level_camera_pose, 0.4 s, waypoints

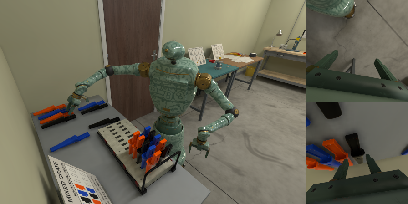R -606 680 988, -45 81 -38, 65 0 -76, 52. L 385 888 814, 0 100 0, 92 0 -39, 110. Base. Camera 1515, 3 49 87, 100 -6 0
R348670497455581462565500424052 L596722453500600500592500461110 B500500500

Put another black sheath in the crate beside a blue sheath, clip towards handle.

R350681498455581462564500423052
